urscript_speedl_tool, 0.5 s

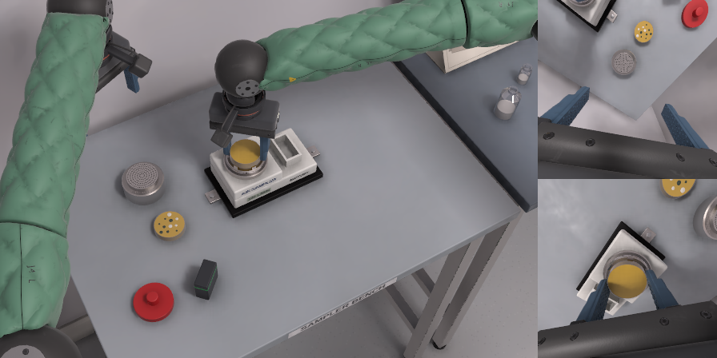R -30 1030 768, 0 100 0, -98 0 19, 55. L -252 901 756, 0 100 0, -60 0 -80, 110. Camera 1135, 1 83 56, 100 -1 0

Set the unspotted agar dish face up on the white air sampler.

speedl(in_tool([0.000, 0.001, 0.000, 0.00, 0.00, 0.00]), a=5) # right
rq_move(85) # right
speedl(in_tool([0.000, 0.000, 0.000, 0.00, 0.00, 0.00]), a=5) # left
rq_move(0) # left
